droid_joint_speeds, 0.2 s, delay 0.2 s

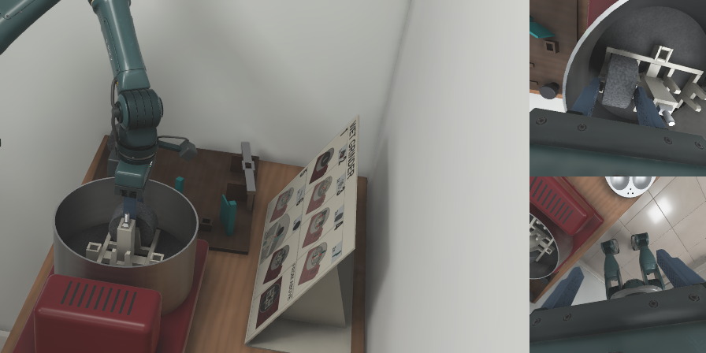R joints 122 11 -85 93 -57 100 -94, 347 20 1169, 0 -1 -100, 0 -100 1, 110. L joints -17 127 -1 121 -66 57 60, 351 369 956, -1 0 -100, 50 -86 -1, 51. Torso joints 379. Base. Camera 1137 -524 1907, -42 70 -58, 80 58 12

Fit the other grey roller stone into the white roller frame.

[0.00, 0.00, 0.00, -0.01, 0.00, 0.00, 0.00, 0.00, 0.78, -0.08, -0.40, 0.04, 0.16, 0.40, -0.29, 0.53, 0.000, 0.000, 0.000, 0.00]
